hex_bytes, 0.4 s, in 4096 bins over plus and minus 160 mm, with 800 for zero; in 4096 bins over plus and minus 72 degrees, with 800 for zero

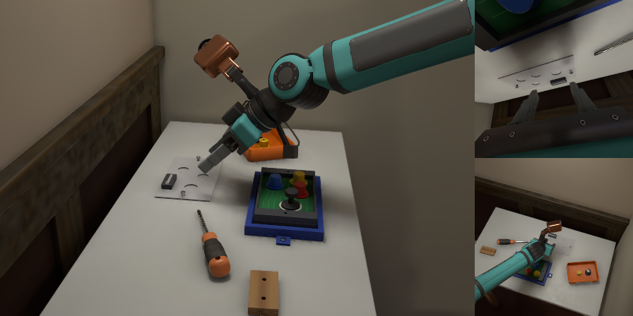R -38 404 876, -67 72 16, -23 1 -97, 62. Camera 470, 1 42 91, 100 -3 0

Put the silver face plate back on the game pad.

6F6831A6179E80F79B70B
